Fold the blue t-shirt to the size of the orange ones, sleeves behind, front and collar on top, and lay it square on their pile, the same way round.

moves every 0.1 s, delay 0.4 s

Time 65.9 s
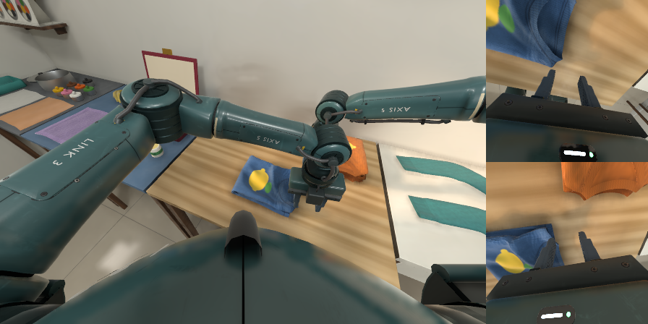C548 R556604332510599496596490474045e607522292 L543605300510599496596490473045e464537309 E500549

R498499503500495501500 L496499499500494501500
R498499504500492502500 L495499499501492501500
R497498506499489503500 L493499498501489501500
R496499507499487503500 L492498498501486501500
R495499508499485503500 L491498499501484502500
R495498508499484504500e496499503 L490499499501484502500
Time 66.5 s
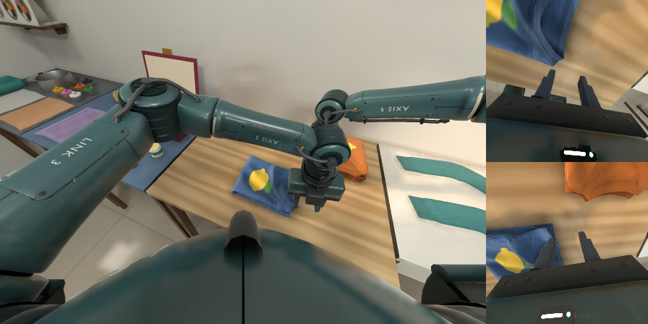C548 R556604333509600496597491479045e607523292 L542604299509600497597490479045e463536309 E500549

R495499507499483504500 L490500499501483501500
R494499506499483503500 L490500500502483501500
R493500506499484504500 L490499501502483502500
R493500506499484504500 L491499501501484502500
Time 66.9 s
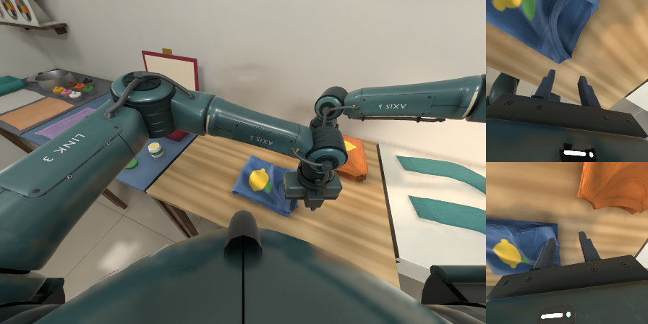C548 R554603337504600496600496500045e606523293 L538604299508600500600492500045e461534310 E500549

R492500505499483504500 L492500502501484501500
R491500504499484503500 L491500503501483501500
R491501503499484503500 L491501504501483500500
R491501503499483502500 L491502504500483499500
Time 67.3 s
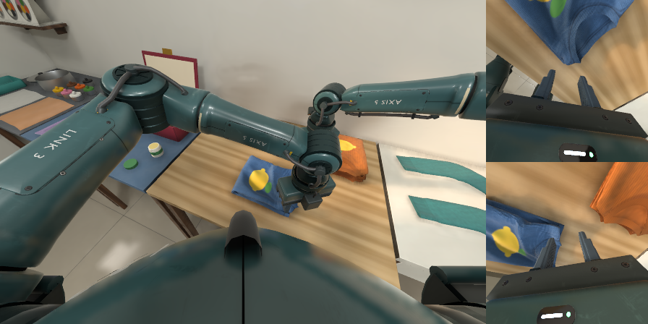C548 R551603339500600495597502525045e605525294 L534603299505600505596494526045e459531310 E500549

R491502503499483502500 L491503505500483498500
R490503503500484502500 L491503505500484498500
R490504502500484502500 L492504506500484498500
R489505502500483502500 L492505506501484499500
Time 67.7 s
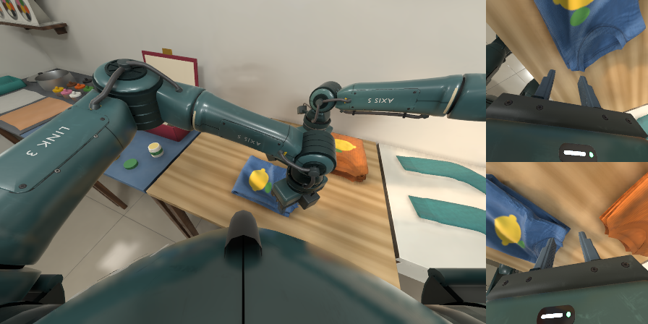C548 R547603341497600493585507552045e602526297 L529604300503600507585493552045e456531311 E500549

R489506501499483502500 L492506507501483499500
R488506500499483502500 L492506508500483498500
R488506500500484502500 L492506508500484498500
R489506500500485502500 L493506508501486498500
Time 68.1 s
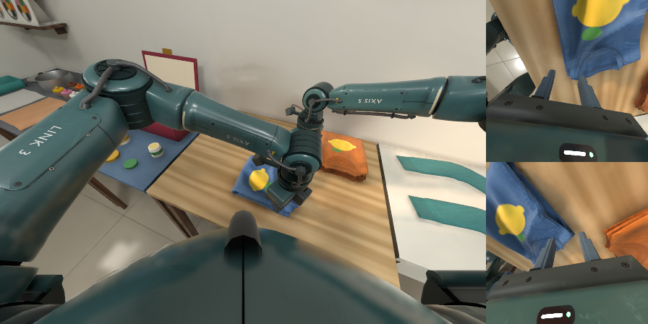C548 R543605342496600492572509569045e599529299 L526605302505600508572491569045e452531311 E500549

R490506499500488501500 L494506507501488499500
R492505499500491501500 L495505506500490499500
R494503500500494501500 L497503504500493499500
R497502500500496501500 L499502502
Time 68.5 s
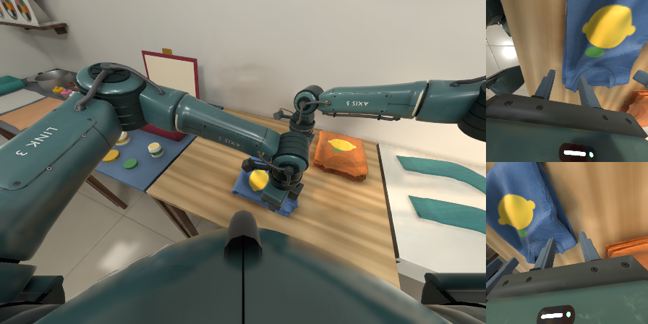C548 R538607342495599490552511585045e596531302 L523608306505599510552489585045e449533312 E500549

L500501501500499500500
hold
hold
R500501500500500500503 L500501500
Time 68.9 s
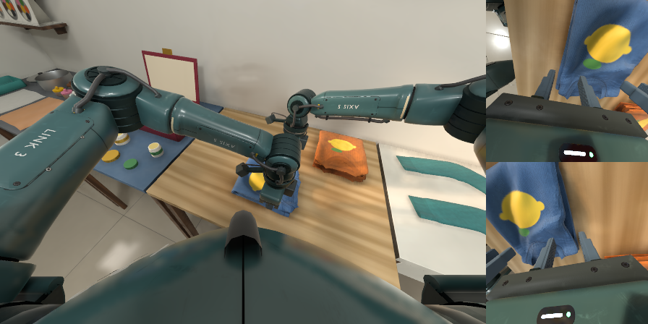C548 R535609342495599489540512591045e594532303 L521610308505599511541488591045e447534312 E500549

R500502499500500500504 L500502500500500500503
R500505498 L500505501
R500507498500500499504 L500507501
R499510498501500499500 L501509501
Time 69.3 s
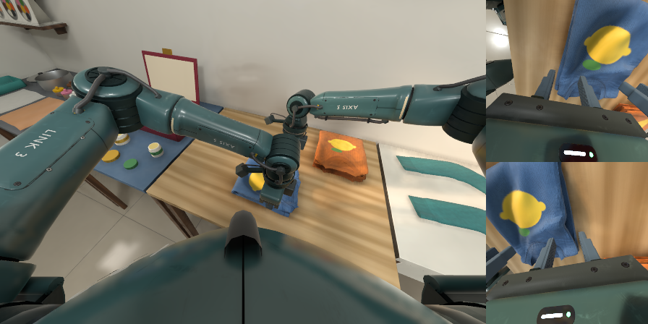C548 R535609342495599489540512591045e594532303 L521610308505599511540488591045e447534312 E500549

R499511498e498501501 L501511501
R500512498 L501512501
R500511499 L500511501
R500511500 L500511500
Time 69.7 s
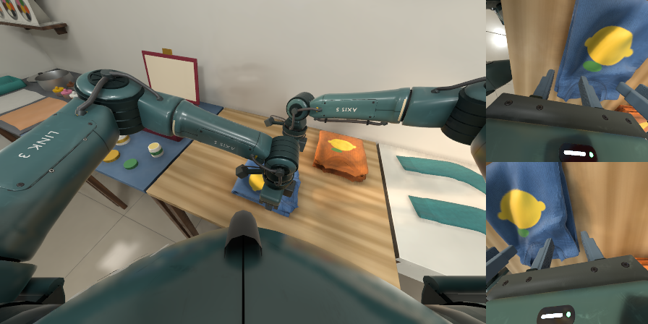C548 R534612341495599489540512591053e594534303 L521612308505599511540488591048e448535312 E500549

R500511500 L500511500
R500509500 L500509500
R500507500 L500507500
R500505500 L500504500
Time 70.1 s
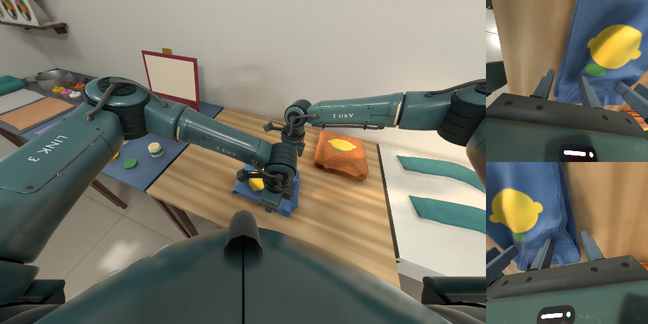C548 R534617341495599490540511591053e593535303 L521617309505599511540488591048e449538312 E500549

R501504500 L500503500
R501504500
hold
R501504500501500499500
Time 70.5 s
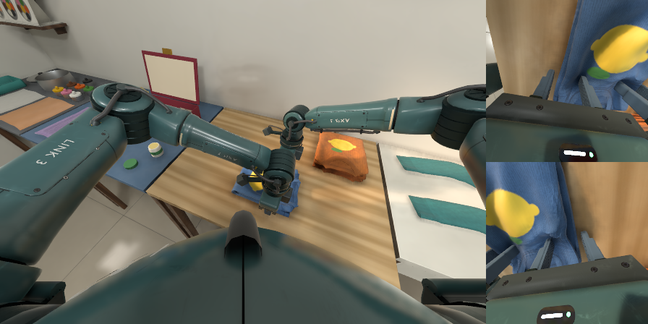C548 R534620341495599490540511591053e592537304 L521621309505599511540488591048e449540312 E500549

hold
hold
R500504499499500500497 L500503501498500501497
R500503499498500501500 L500503501497500502494
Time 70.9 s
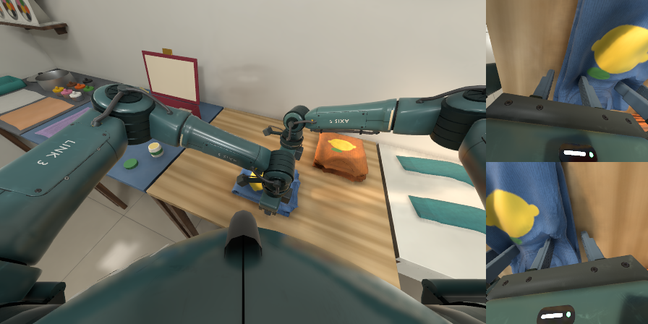C548 R534620341495599490540511591053e592537304 L521621309505599512540487591048e449540312 E500549

R500503498498500501496 L500503501
R500503497498500500490 L500503501499500500495
R500503498498500500500 L500503501
R500503498498500500494 L500504501500500500495
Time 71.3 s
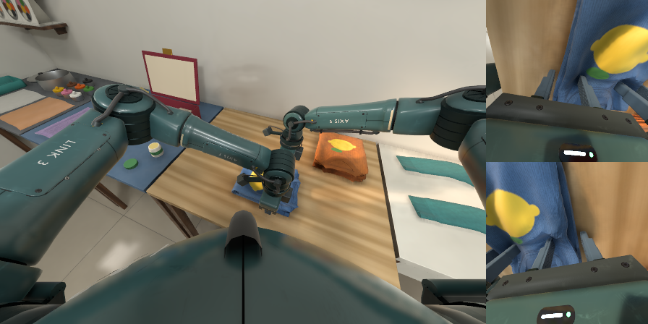C548 R534620340494599488539514591047e592537304 L521621309504599510540489591042e450540312 E500549

R499503497498501500500 L500504502
R500503498498501500495 L500504501500500500495
R499503498498500501500 L500503502501500500500
R499503498497500501494 L500504501501500500495
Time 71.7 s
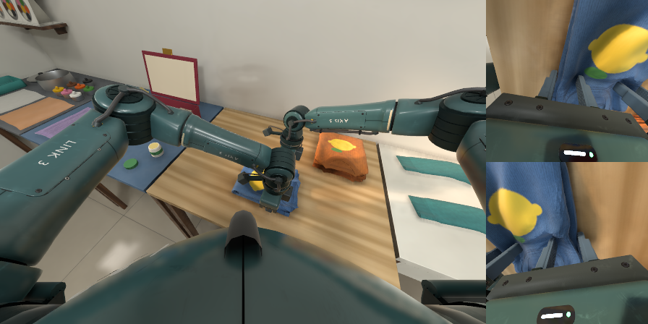C548 R533620339493599484539517590035e592538304 L522621310505599511540488591033e449540312 E500549

R499503497496500501500 L500504502502500500500
R500503497496500502494 L500504502502500499495
R499503497495500502500 L501503502502500499500
R499504497494500503494 L501503502503500499494
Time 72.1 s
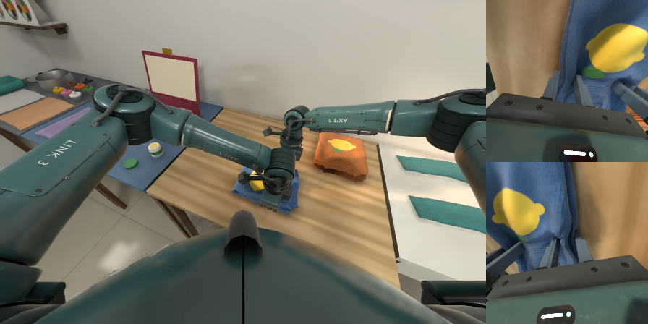C548 R533620338491598481539521590025e592539304 L522621311506599514539485591024e450540312 E500549

R499503496492500503500 L501504503504500499500
R500503496491500503492 L500504502504501498492
R499503497494500502492 L500503503505500498492
R500503498497500501495 L500504502504500498500
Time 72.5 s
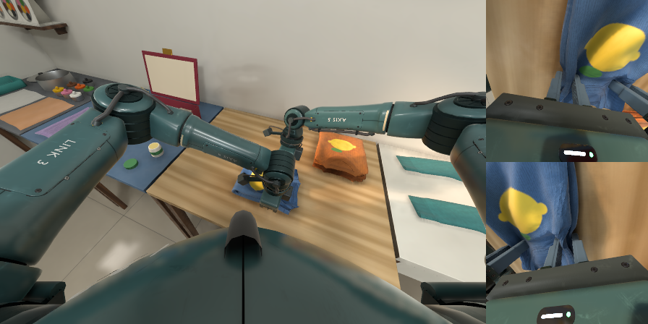C548 R532620337488596474538529588016e591540304 L523620312508598518539480590015e450540312 E500549

R500503498499500500495 L500504501503500499500
R500503498500500500495
R500503499500500500495
hold
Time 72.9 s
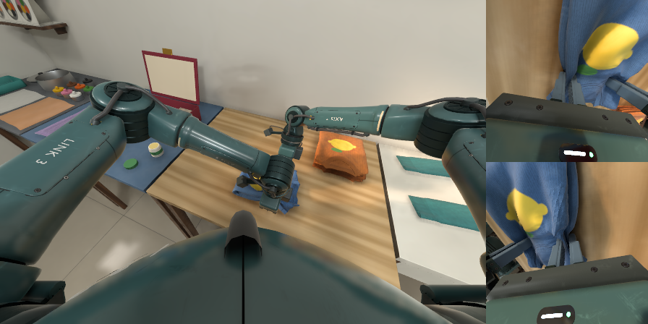C548 R532619336485593466537537585009e590543305 L523620313512596525539472588008e449539312 E500549

hold
hold
R501502499 L499503501
R501500499 L499501501
R500496499 L499497501
